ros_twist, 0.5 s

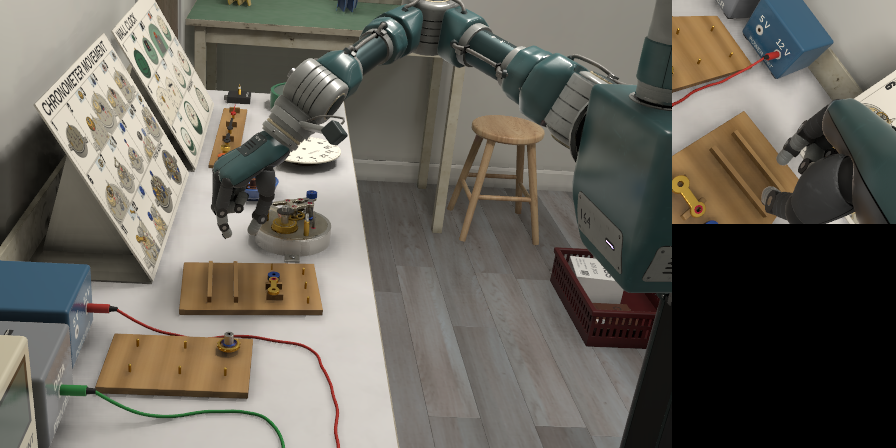R 555 -165 97, 5 1 -100, 94 35 5, 12, tips 15 28 124, 15 66 126, 6 44 74, -10 40 66, -21 39 60. Camera 600 920 623, -15 -89 -43, -99 13 8

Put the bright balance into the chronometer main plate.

twist: {linear: {x: 0.019, y: 0.224, z: -0.001}, angular: {x: 0.00, y: 0.00, z: -0.03}}
gripper: {position: 0.013}
thumb: {thumb_x: 0.000, thumb_y: 0.000, thumb_z: 0.000}
index: {index_x: 0.000, index_y: 0.000, index_z: 0.000}
middle: {middle_x: 0.000, middle_y: 0.000, middle_z: 0.000}
ring: {ring_x: 0.000, ring_y: 0.000, ring_z: 0.000}
little: {little_x: 0.000, little_y: 0.000, little_z: 0.000}
